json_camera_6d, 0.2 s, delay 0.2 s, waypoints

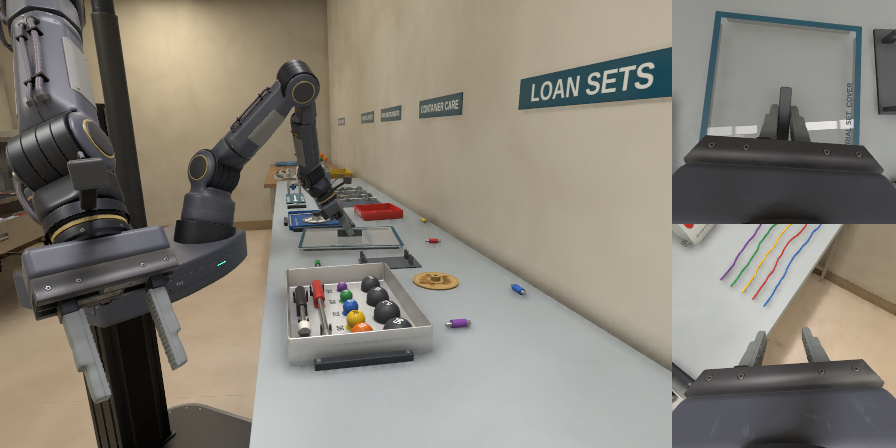R -167 123 333, 46 86 -24, -71 19 -68, 51. L 46 24 1276, 56 80 20, 0 24 -97, 16. Base. Camera 366, -3 -97 -24
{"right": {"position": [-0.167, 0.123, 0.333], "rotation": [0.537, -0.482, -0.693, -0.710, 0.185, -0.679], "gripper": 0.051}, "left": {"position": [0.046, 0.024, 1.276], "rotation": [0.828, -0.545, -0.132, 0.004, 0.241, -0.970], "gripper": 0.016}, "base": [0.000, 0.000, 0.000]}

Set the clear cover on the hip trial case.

{"right": {"position": [-0.168, 0.124, 0.332], "rotation": [0.536, -0.482, -0.693, -0.710, 0.186, -0.679], "gripper": 0.051}, "left": {"position": [0.047, -0.014, 1.258], "rotation": [0.822, -0.554, -0.135, 0.005, 0.243, -0.970], "gripper": 0.000}, "base": [0.000, 0.000, 0.000]}
